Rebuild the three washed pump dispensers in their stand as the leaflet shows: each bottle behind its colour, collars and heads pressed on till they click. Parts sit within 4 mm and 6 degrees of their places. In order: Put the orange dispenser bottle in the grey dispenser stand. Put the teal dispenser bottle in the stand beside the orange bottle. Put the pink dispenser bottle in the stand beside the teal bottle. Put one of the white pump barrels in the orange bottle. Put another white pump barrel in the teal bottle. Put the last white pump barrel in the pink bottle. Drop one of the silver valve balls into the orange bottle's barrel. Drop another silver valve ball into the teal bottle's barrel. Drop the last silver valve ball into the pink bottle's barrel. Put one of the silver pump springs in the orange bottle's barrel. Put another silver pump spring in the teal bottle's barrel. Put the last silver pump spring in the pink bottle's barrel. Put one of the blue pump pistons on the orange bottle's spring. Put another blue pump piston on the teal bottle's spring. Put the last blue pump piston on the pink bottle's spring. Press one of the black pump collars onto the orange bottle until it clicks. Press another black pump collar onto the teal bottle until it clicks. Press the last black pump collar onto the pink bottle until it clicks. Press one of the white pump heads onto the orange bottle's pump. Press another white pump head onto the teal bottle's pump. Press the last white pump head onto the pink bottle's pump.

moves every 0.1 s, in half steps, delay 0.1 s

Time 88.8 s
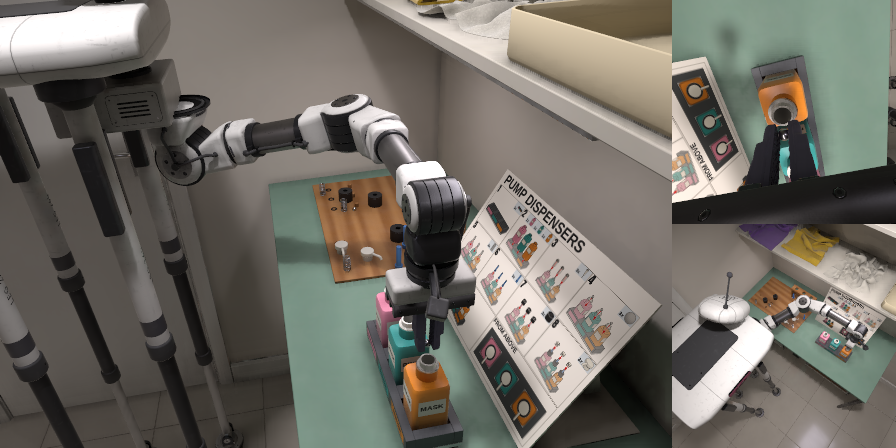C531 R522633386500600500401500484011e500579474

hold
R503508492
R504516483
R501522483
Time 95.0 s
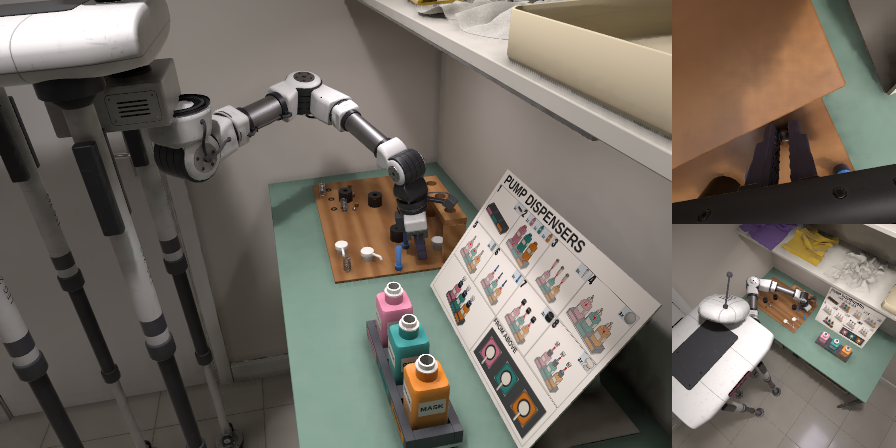C531 R539672498517599499490500400011e471590566

R491454487
R486440464
R483440440
R482442414
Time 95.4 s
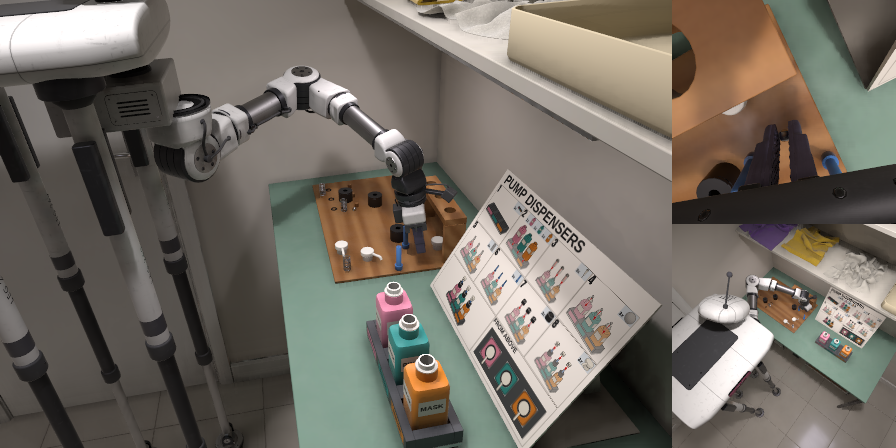C531 R537665495517598498490500400011e471586565

R481442401
R478444396
R480444397
R478446396
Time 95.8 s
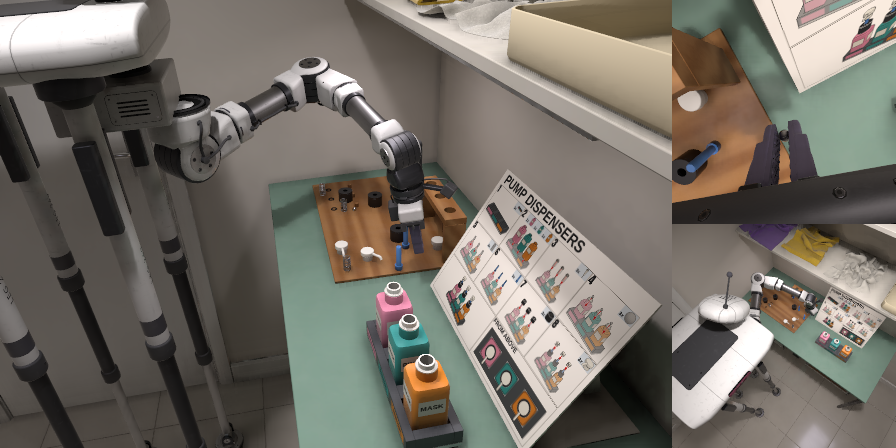C531 R533653476517598499490500400011e479580556

R478446396
R480448394
R480450394
R478456393e540484416
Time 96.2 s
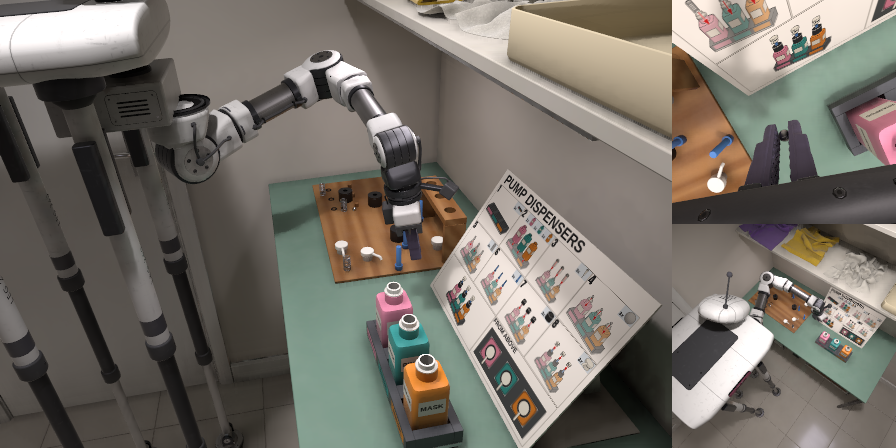C531 R528642455517598499490500400011e489574541

R479458390
R477464388
R477470386
R477480386
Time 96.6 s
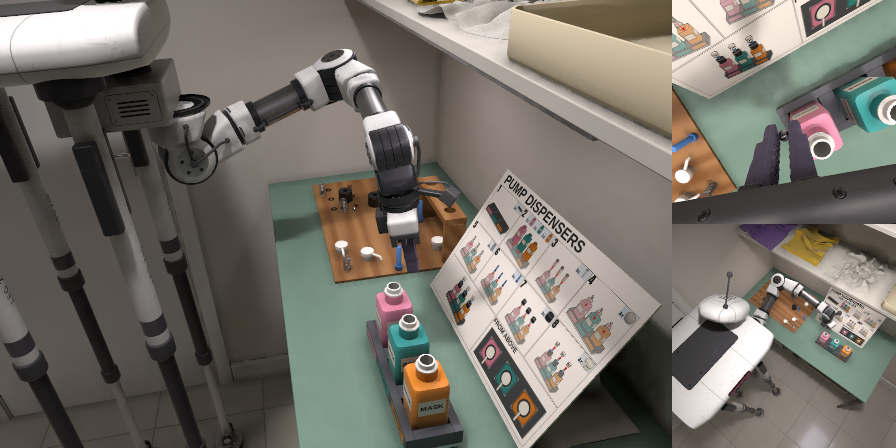C531 R523633433517599499490500400011e496570523

R479490390
R482506414
R487518444
R494516473
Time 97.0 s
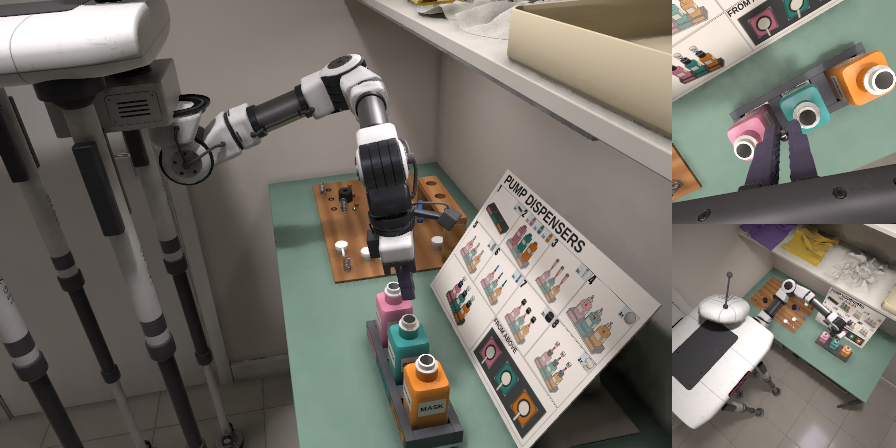C531 R519631411517599499490500400011e500569503

hold
R500502500
hold
R501502499
